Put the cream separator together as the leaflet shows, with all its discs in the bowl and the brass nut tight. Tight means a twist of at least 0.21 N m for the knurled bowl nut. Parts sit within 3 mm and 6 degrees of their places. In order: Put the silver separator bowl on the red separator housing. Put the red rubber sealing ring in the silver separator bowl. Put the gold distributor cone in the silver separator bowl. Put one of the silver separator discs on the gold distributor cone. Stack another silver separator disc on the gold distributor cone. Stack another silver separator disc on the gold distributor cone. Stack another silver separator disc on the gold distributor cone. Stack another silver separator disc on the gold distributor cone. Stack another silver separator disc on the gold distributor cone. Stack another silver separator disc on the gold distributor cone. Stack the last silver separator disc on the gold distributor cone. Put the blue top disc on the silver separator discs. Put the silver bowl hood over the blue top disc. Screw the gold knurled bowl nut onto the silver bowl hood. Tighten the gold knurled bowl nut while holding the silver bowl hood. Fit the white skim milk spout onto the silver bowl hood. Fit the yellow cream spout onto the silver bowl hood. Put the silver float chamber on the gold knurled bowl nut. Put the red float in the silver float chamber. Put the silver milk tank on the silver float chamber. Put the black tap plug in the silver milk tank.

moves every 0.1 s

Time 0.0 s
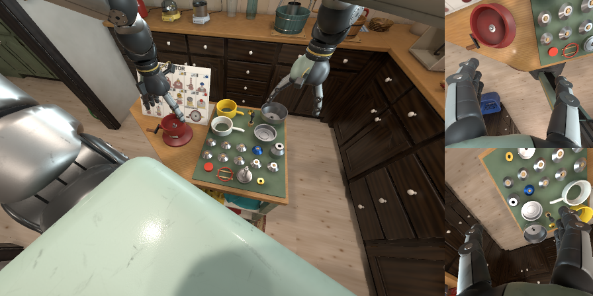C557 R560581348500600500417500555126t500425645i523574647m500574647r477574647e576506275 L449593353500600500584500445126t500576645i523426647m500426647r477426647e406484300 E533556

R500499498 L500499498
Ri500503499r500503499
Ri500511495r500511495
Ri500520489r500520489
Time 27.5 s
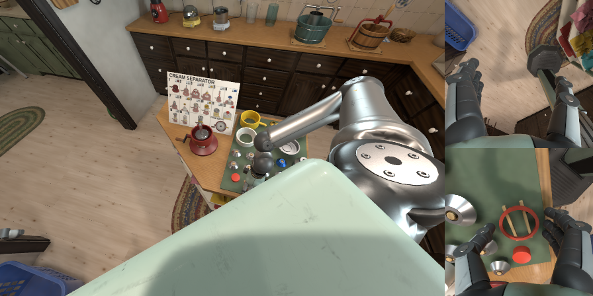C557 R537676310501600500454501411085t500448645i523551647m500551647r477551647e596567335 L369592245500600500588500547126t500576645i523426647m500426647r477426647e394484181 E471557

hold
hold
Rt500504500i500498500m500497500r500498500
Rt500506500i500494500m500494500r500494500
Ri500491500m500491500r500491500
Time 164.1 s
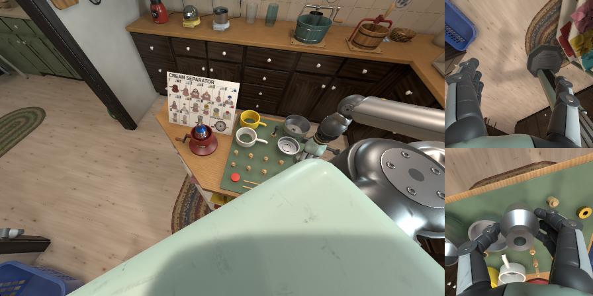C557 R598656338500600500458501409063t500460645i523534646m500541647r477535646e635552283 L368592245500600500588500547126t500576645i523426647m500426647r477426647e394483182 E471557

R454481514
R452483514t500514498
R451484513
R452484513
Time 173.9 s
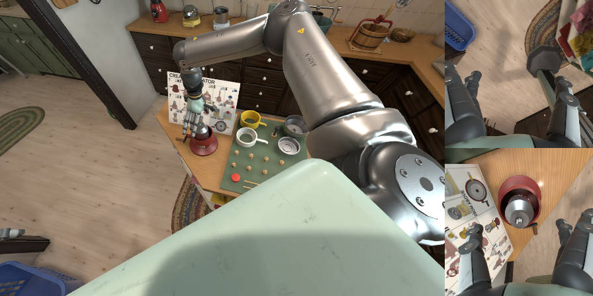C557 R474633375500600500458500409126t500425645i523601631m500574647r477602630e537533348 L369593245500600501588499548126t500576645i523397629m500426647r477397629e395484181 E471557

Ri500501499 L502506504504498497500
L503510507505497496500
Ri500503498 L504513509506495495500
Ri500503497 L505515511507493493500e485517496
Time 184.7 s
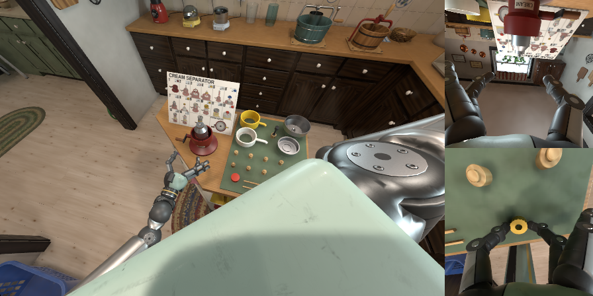C557 R577677299500600500592500460028t500476645i523601631m500521647r477600632e630548297 L461642328526500597403500526088t500554645i523398629m500448647r477398629e398620201 E471557

Rt500515495i500498502m500479492r500499501
Rt500522491i500495504m500471486r500495504
Ri500494505r500494505
Rt500521492i500493505m500470486r500493505
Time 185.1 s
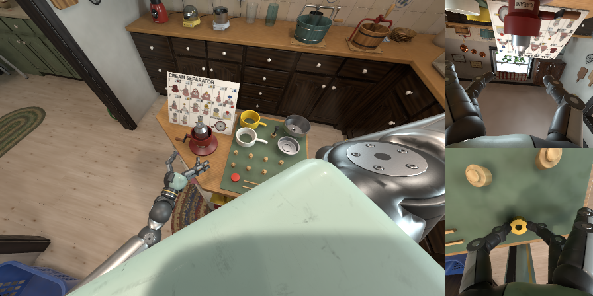C557 R577677299500600500592500460023t500479644i523596635m500519646r477596635e630548297 L461642328526500597403500526088t500554645i523398629m500448647r477398629e397620201 E471557

R499494499t500520492i500494504r500494504 L501502501
R499485499i500495503 L504506506499499499500
R495478505500498500500i500495503r500495503 L507511513498499498500
R488473514500496500500i500494504r500494503 L509515520
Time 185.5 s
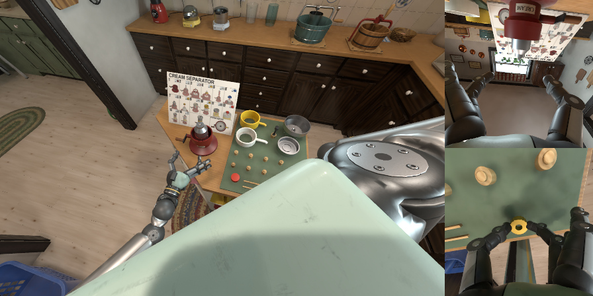C557 R576671300500600500592500461023t500479644i523588640m500519646r477589640e632546294 L462645332525501597403502525088t500554645i523398629m500448647r477398629e400622204 E471557

R480474524500493500500 L508517525499500499500
R472479533500490500500i500496502r500495503 L507516528500500500500
R467482537500488499500i500499500r500494503 L504512525
R466482538500487499500 L501506520501500502500
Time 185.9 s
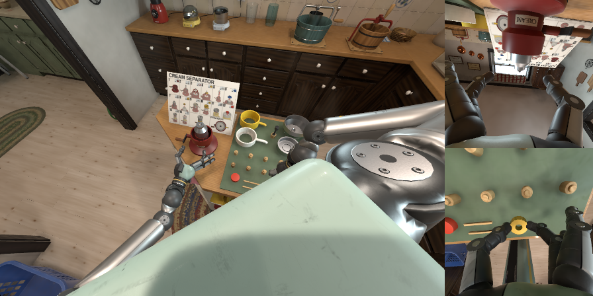C557 R565662313499600500597501474023t500479644i523583643m500519646r477582643e627550303 L465651343525501597403502525088t500554645i523398629m500448647r477398629e407626213 E471557

R465482536500487500500i500498501r500497501 L499502511
R464481534500486500500i500496502r500498501
R464481532500485499500 L499499498
R463482532501485499500e467504538
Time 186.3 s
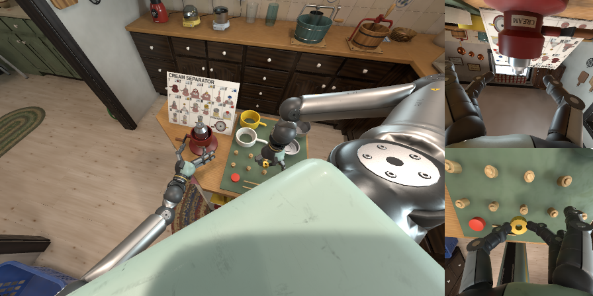C557 R550654329500600500600500495023t500479644i523580644m500519646r477578645e616554319 L465652346525501597403500525088t500554645i523398629m500448647r477398629e409626216 E471557

R461482532501484500500e464499536
R460482531500484500500
R459482529500484500500e463493531
R459482528500484500500e460482530
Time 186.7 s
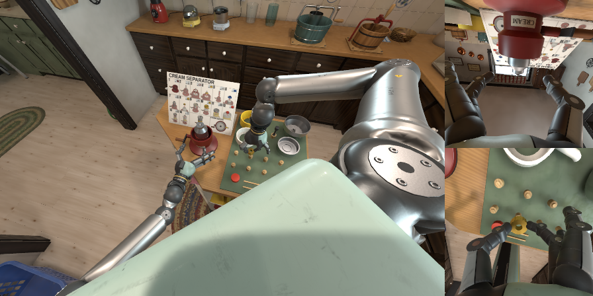C557 R533647343500600500598500519023t500479644i523580645m500519646r477578645e601553334 L465652346525501597403500525088t500554645i523398629m500448647r477398629e409626216 E471557

R459482527501484500500e457474527 Le499501501
R458481527501484500500e455472523
R457481525500484500500e453471520 Le500498502
R457481524500485500500e453474516
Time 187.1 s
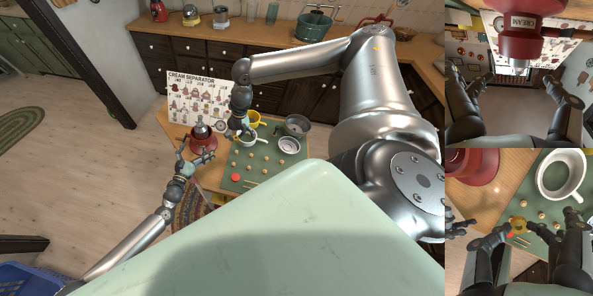C557 R515638355500600500591500543023t500479644i523580645m500519646r477578645e582541344 L465651346525501597403500525088t500554645i523398629m500448647r477398629e408626216 E471557

R456481523501485500500e455479512 L500498499501500500500
R456483521501486500500e454485509
R455482520500486500500e451482506
R453482520500487501500e449482503
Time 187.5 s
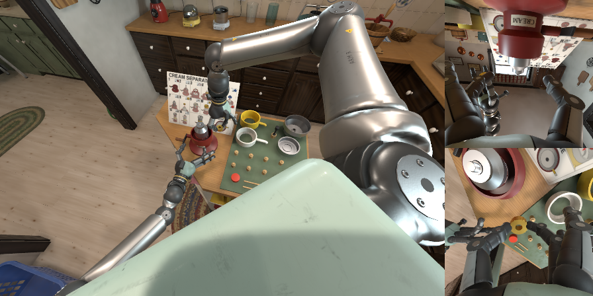C557 R495631366500600500579500561023t500479644i523580645m500519646r477578645e561533348 L466652346525500597403500525088t500554645i523398629m500448647r477398629e409626216 E471557

R454486518501488501500e450488500 L500500498
R455491516501489500500e449495498
R462499513501491500500e456503498
R474507508500494500500
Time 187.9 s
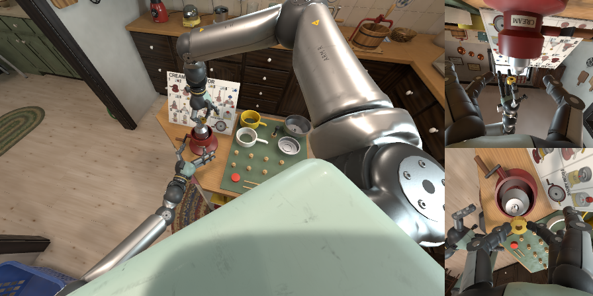C557 R477628374500600500568500573023t500479644i523580645m500519646r477578645e541529348 L466652346525500597403500525088t500554645i523398629m500448647r477398629e409626216 E471557

R487509503500497501500
hold
hold
hold
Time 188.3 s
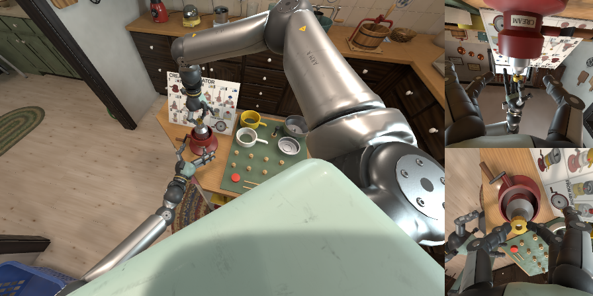C557 R473631374500600500566500575023t500479644i523580645m500519646r477578645e537531348 L466652346525500597403500525088t500554645i523398629m500448647r477398629e409626215 E471557

R500499499
R500501499 L501500505
R501505499 L503500515
R501507500 L506500525
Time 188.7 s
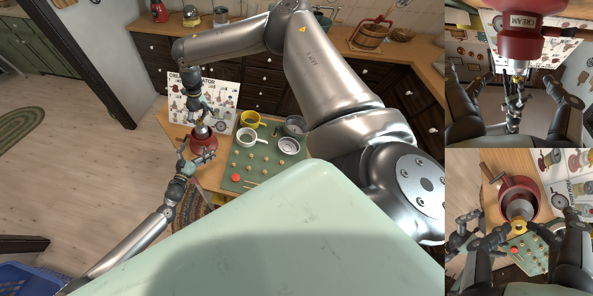C557 R473632375500600500566500575023t500479644i523580645m500519646r477578645e537532348 L466652349525500597403500525088t500554645i523398629m500448647r477398629e411626218 E471557

R501508500 L509500533
R501506499 L510500537
L509499536
L508499531
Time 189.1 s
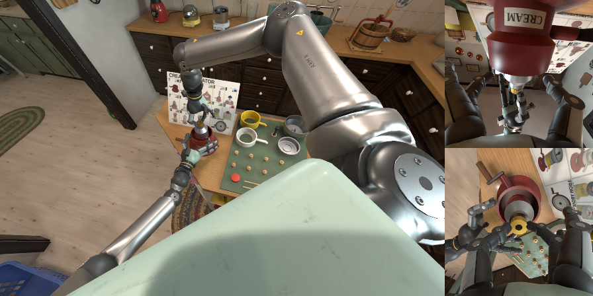C558 R473634375499600500566500575023t500479644i523580645m500519646r477578645e537534348 L470653364525500597403500525088t500554645i523398629m500448647r477398629e418627231 E471557

L507499525
L505499516
hold
L500499500
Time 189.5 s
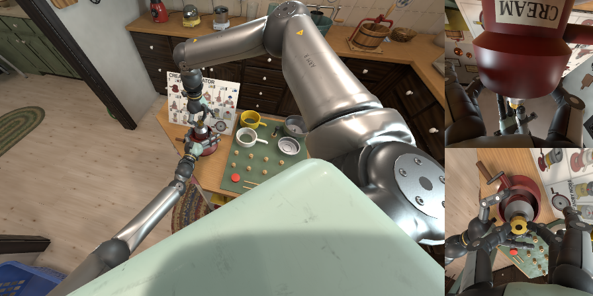C558 R473634375499600500566500575023t500479644i523580645m500519646r477578645e537534348 L472653372525500597403500525088t500554645i523398629m500448647r477398629e423626238 E471557

hold
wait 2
Rt500521492i500499500m500467483 Lt500497500m500502500
Rt500522491m500466482 Lt500493500m500505500
Ri500498500 Lt500490500m500509500
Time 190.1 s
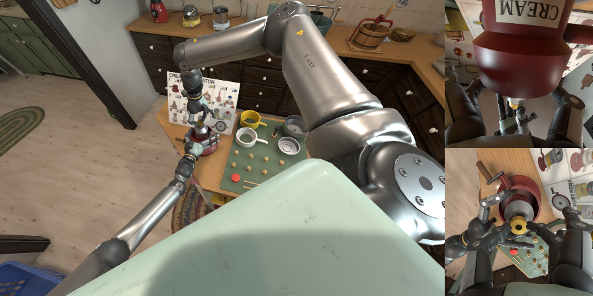C558 R473634375500600500566500575023t500479644i523579645m500519646r477578645e537534348 L472653372525500597403500525083t500551645i523398629m500450647r477398629e423626238 E471557

Lt500490500m500511500
Lm500511500
Lt500495500m500511500
Lt500500499m500499500
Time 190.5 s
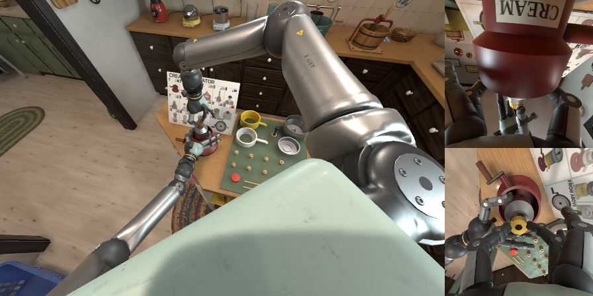C558 R473634375499600500566500575023t500479644i523577645m500519646r477578645e537534348 L472653372525500597403500525066t500543645i523398629m500460647r477398629e423626238 E471557

Lt500497499i500502502m500513498r500502502
Lt500487499i500506505m500528494r500506505
Lt500478497m500538489
Li500506505r500506505
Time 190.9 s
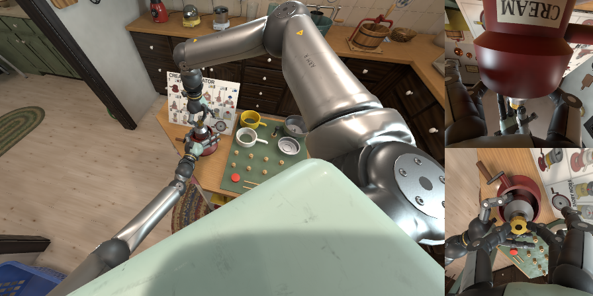C558 R473634375499600500566500575023t500479644i523577645m500519646r477578645e537534348 L473653372525500597403500525063t500543645i523402633m500463646r477402633e423626238 E471557

Lt500473494i500506505m500539487r500506505
Li500507505r500507505
Li500507505r500507505
R500499499500501500500 Lt500474495
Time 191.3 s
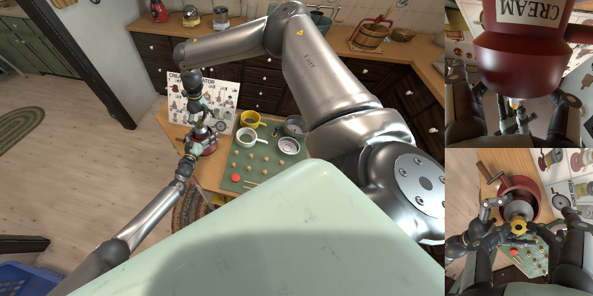C558 R473634375499600500566500575023t500479644i523577645m500519646r477578645e537534348 L472653372525500597403500525062t500542645i523410639m500463646r477410639e423626238 E471557

Li500505503m500540487r500505503
R500499498500502500500
R500499498500512500500
R500499499500524500500 L499500499i500503501r500503501
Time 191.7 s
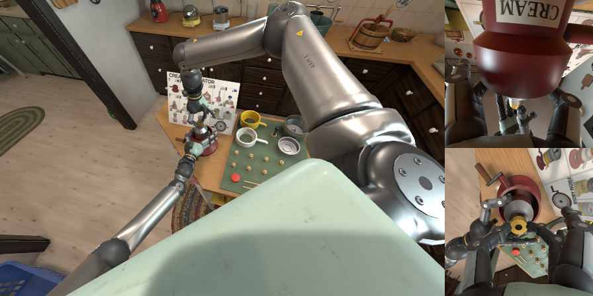C557 R473634375500600500572500569023t500479644i523577645m500519646r477578645e537534348 L472653372525500597403500525062t500542645i523415642m500463646r477415642e423626238 E471557

R500499499500536500500
R500499499500546500500 L499501499i500503501r500503501
R500500499500550500500e497504500 Li500504502r500504502
R500499499500551500500 Li500505502r500505502
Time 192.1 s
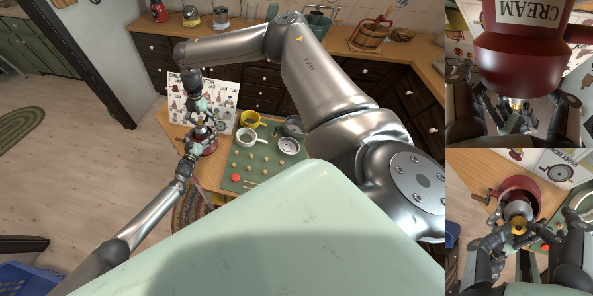C557 R473635375500600500599500513023t500479644i523577645m500519645r477578645e538537349 L472653372525500597403500525062t500542645i523418643m500463646r477418643e423626238 E471557

R499499498500551500500e495499499
R499500499500551500500
R499499499500551500500e497502500
R500499499500551500500e497502500
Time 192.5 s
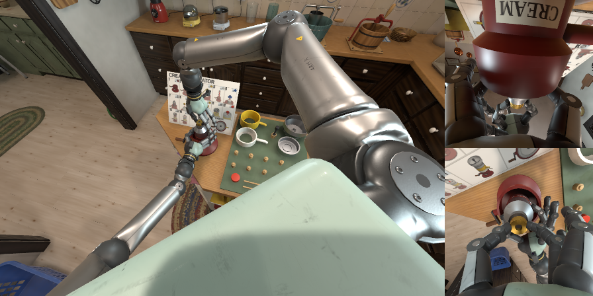C557 R473634375500600500580500440023t500479644i523577645m500519646r477578645e538537349 L472653372525500597403500525062t500542645i523422645m500463646r477422645e422626238 E471557

R500499499500550500500e495499499
R500499499500551500500
R499499499500551500500e498502500
R500499499500551500500e495498499
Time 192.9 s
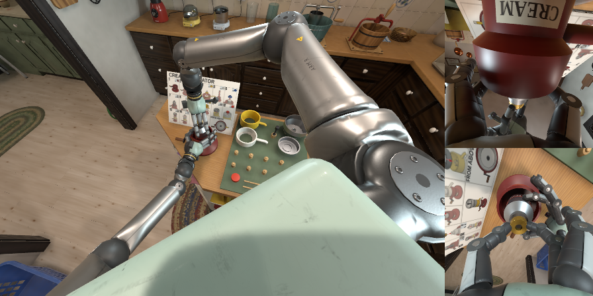C557 R473634375500600500516500401023t500479644i523577645m500519646r477578645e538538349 L472652373525500597403500525062t500542645i523423645m500463646r477423645e422626238 E471557

R500499499500551499500e495498499
R500499499500551500500e498501500
R499500499501551500500e497501500
R500499499501551500500e498502500
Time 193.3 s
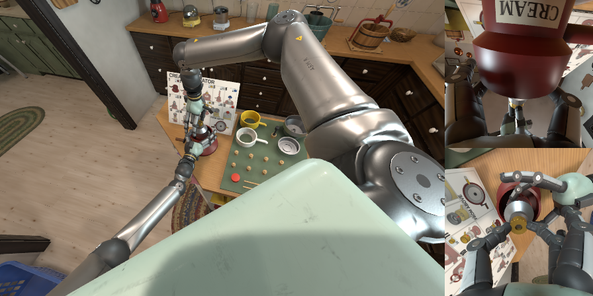C557 R473635375500600500443500418023t500479644i523577645m500519646r477578645e537537349 L472653372525500597403500525062t500542645i523423645m500463646r477423645e423626238 E471557

R500499499500551500500e498501500
R500499499500552500500e498501500
R500500499500551500500e495499499
R500499499500551500500
